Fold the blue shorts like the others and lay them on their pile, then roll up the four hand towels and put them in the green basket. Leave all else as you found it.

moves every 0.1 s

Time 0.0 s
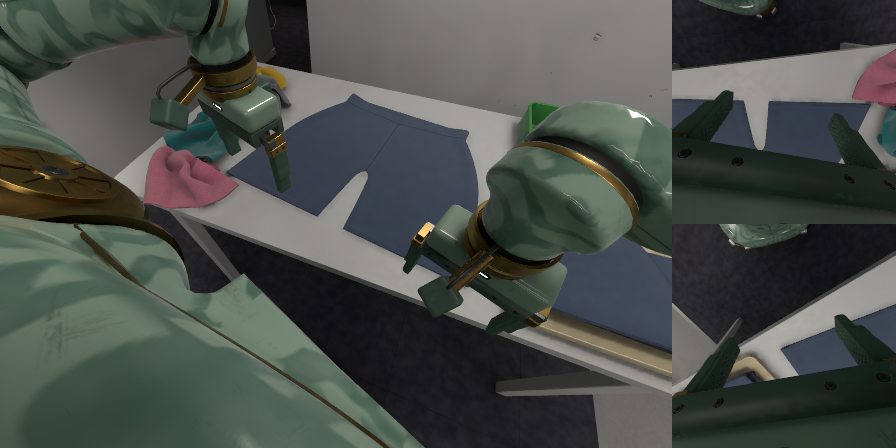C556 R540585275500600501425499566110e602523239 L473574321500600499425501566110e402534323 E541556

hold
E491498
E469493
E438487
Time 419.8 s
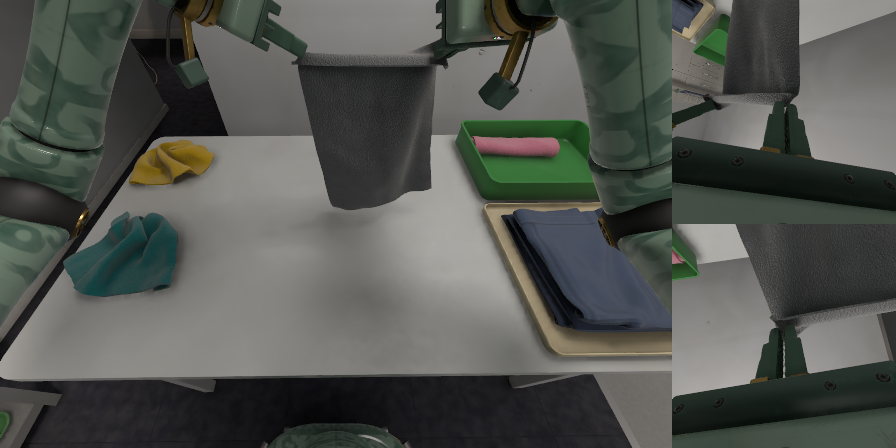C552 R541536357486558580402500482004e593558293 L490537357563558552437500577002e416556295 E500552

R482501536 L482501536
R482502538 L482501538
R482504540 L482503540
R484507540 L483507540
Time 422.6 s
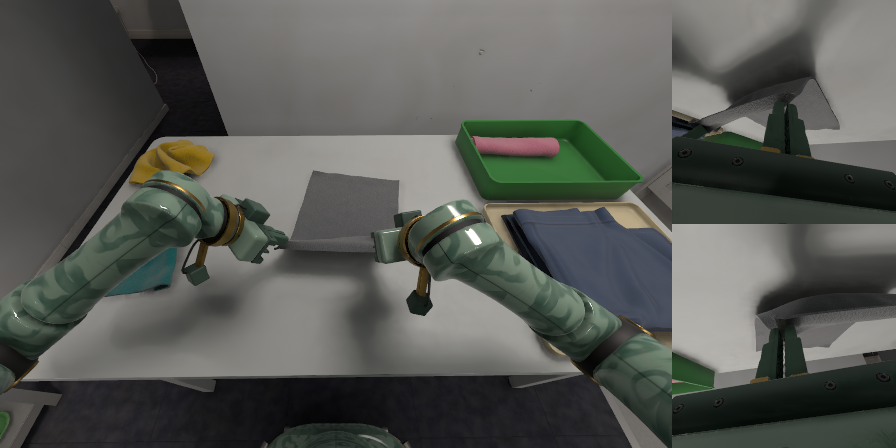C552 R529605316489582556402500481004e595595265 L478606316544582536436500577002e396588262 E500552

R500530471494501499500 L499531471496500505500e500513481
R501531471494501499500 L500531472496500505500
R501530473494500499500 L500529473496501505500
R500524479496500499500 L499524479497500504500
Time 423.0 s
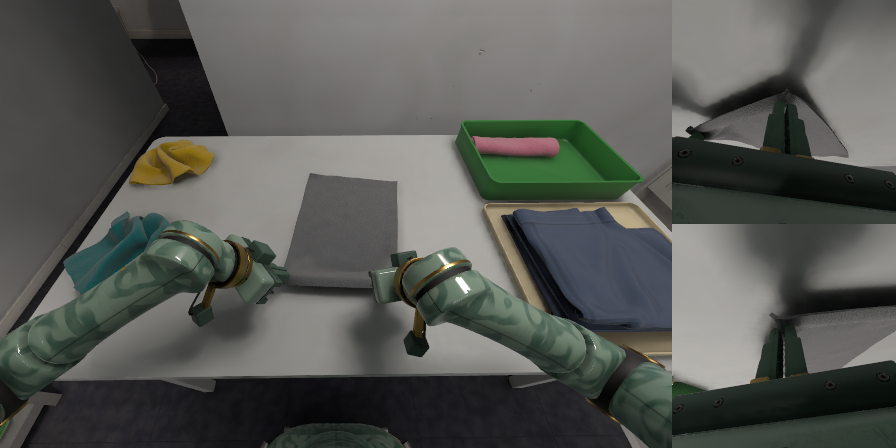C552 R529618304491587548402499482004e597600256 L478619305538587532437500577002e396593254 E500552

R500517486497500499500 L499518486498500503500
R501509493 L500509493
hold
L499500499
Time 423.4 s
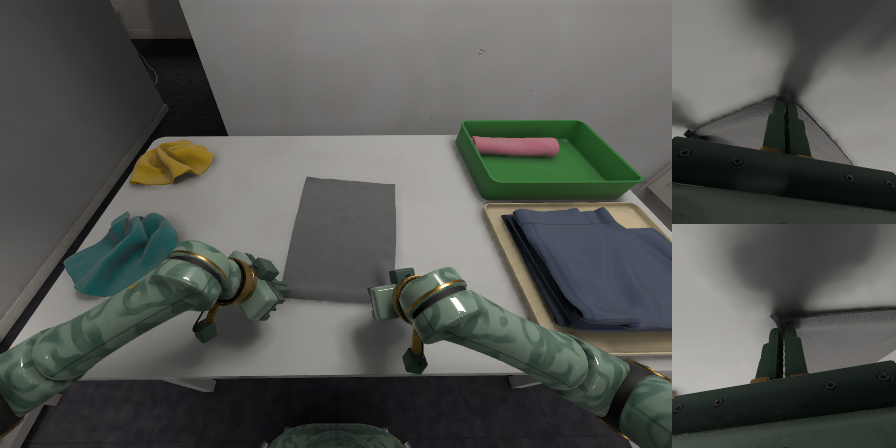C552 R529623300491588546402499482004e598601253 L478624301536588530436500577002e396594251 E500552

R500499500
R500499500500500499510 L499500500500500500513
hold
R500499500500500500513 L499499501499500500523
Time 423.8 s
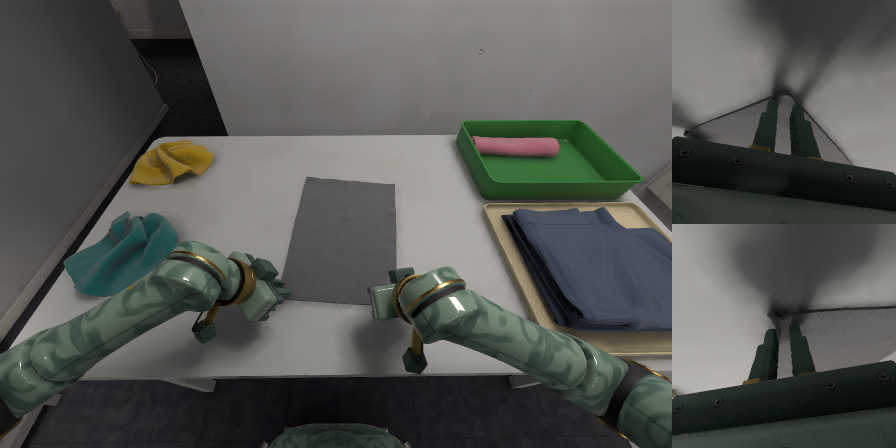C552 R529623300492588546402500482014e597601254 L478624301536588530436500577015e396594251 E500552

R500498500500500500500
R500497500500500499505 L500498500500500500505
R500497500 L500497499
R500496499 L500496499
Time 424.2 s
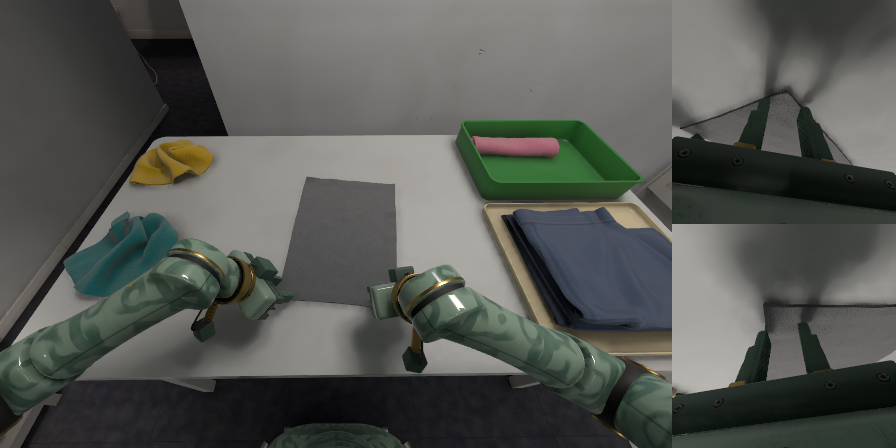C552 R529622300492588546402501482033e597601254 L478624301536588530436500577033e396594251 E500552

R500496499 L500496499
R500497499 L500496498
hold
R500499499500500500503 L500499499500500500503
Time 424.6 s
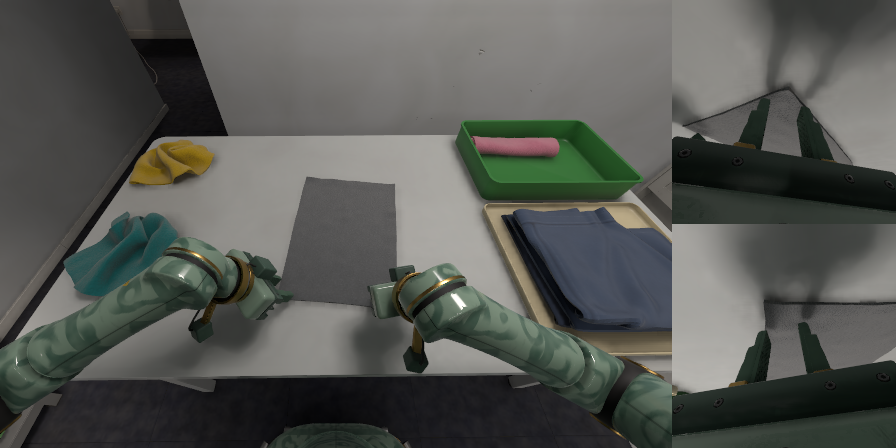C552 R529621300492588546402501482033e596601254 L478622300536588530436500577033e396594252 E500552

L500500500
hold
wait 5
L501500500
hold
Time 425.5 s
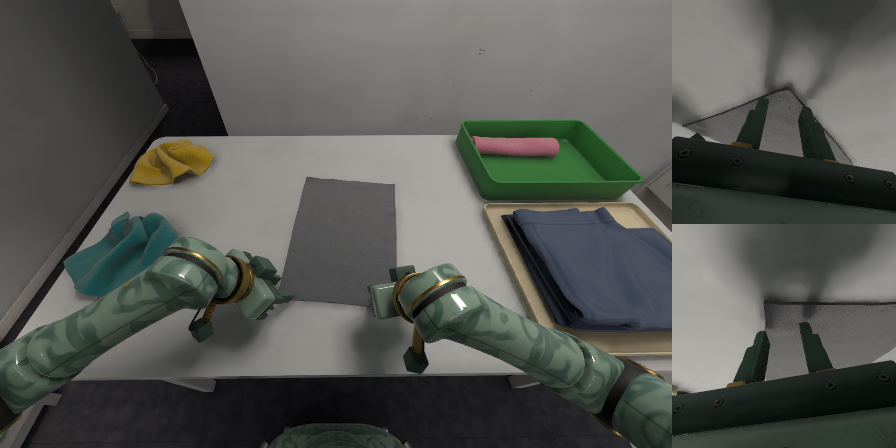C552 R529621300492588546402501482036e596601254 L478623301536588530436500577036e396594252 E500552

hold
hold
R500498500499500502500 L499497499497497499500
R501495500497500504500 L499494499495494498500
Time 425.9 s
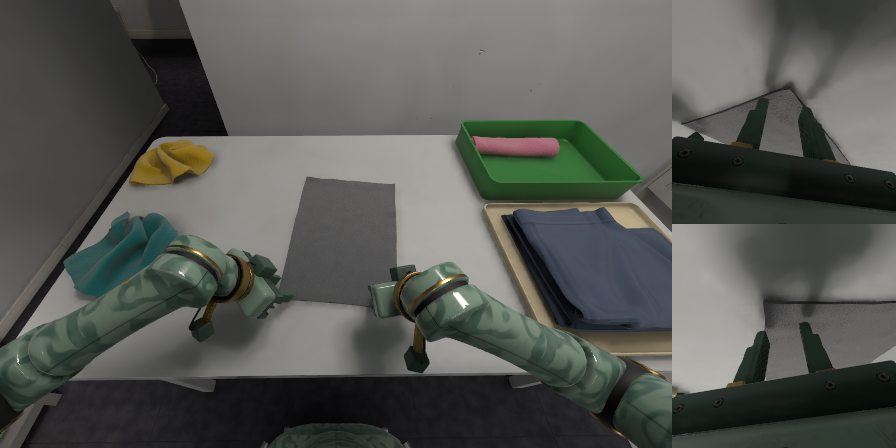C552 R529620300491589545402499482036e597601254 L478622300536589528434503575036e396593252 E500552

R502492500494501506500 L499491500493492496500
R503490501492502507503 L498490501490490495503
R502490501491502508500 L497489501489488495500
R502490501491502509500 L498490500489488495500
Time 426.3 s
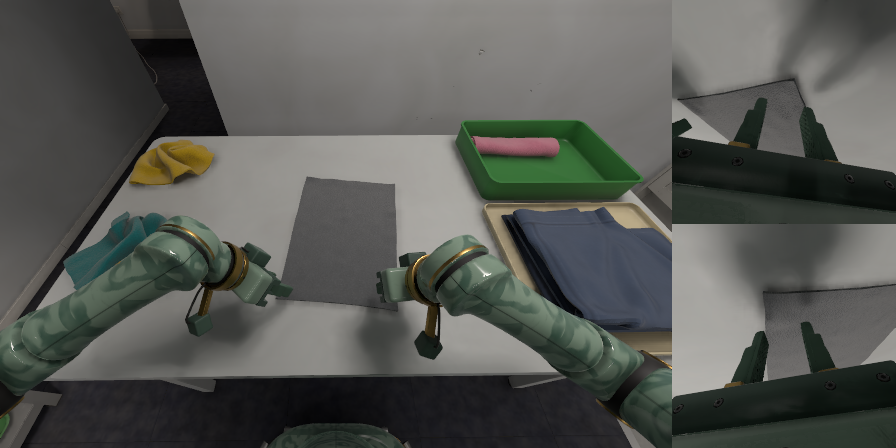C552 R530617300482592535402486485039e599599256 L477618301538590521424518563039e395591255 E500552

R503490501492503508500 L498490500489488496500
R502491501492502508500 L498490501489488496500
R502491501491502508500 L499490501489488495500
R502492500491502508503 L499491500489488495503
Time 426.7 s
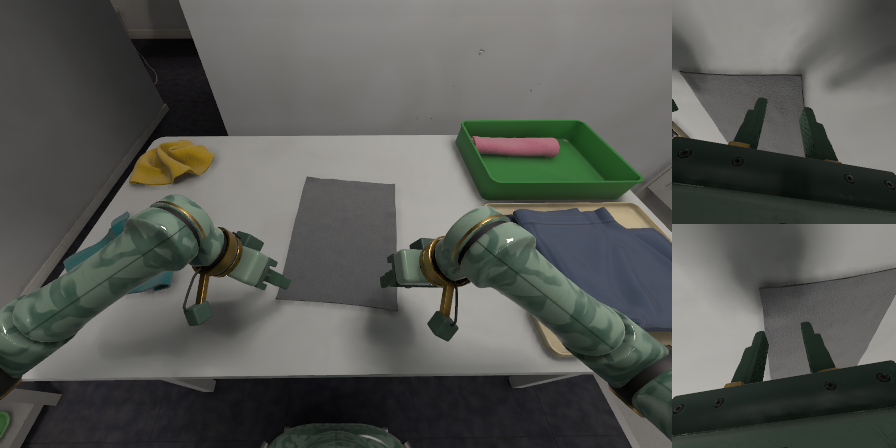C552 R531612301471593524404473491039e603595257 L476614301541590513416532544039e394588259 E500552

R502492500492502508500 L499492500489488495500
R502493500492502508503 L498493500489488495505e498497502
R501493500492502508500 L499493500490488495500
R500494500491502509500 L499494500490488495500
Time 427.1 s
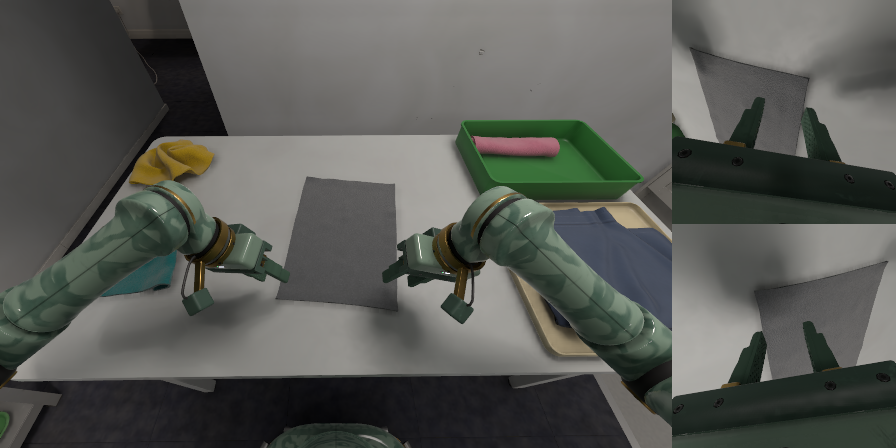C552 R531609301461591514408461498043e606593257 L476611301546589507413543522044e393586260 E500552

R500495500491502509500 L499495500489488495500
R501496500492502508503 L500496500489489495500
R500496500492502508500 L500496500489489495500
R500497499491503508500 L500497500489488495503
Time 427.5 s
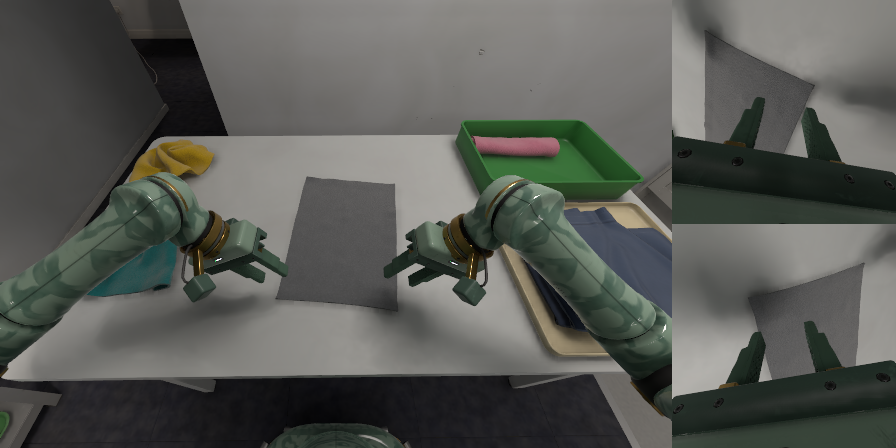C552 R531608301450586503414449506046e608592256 L475609301551586501414551499044e392584260 E500552

R500498499490506507500 L500498500489488495500
R500499500490508505500 L500499500489489495500
R500499500489510505500 L500499500489489496500
R500499500488511505500e500502496 L500499499488489496500
